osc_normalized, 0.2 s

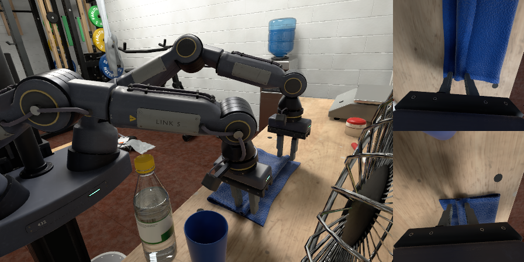R 581 208 910, 2 20 -98, -100 8 0, 29. L 591 478 910, 0 -1 -100, -100 9 0, 29. Camera 754 -178 1271, -57 73 -38, 81 59 -7

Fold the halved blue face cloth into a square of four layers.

[0.072, -0.004, 0.000, -0.006, -0.066, 0.000, 0.38, 0.071, -0.007, -0.002, -0.001, -0.065, 0.000, 0.39]
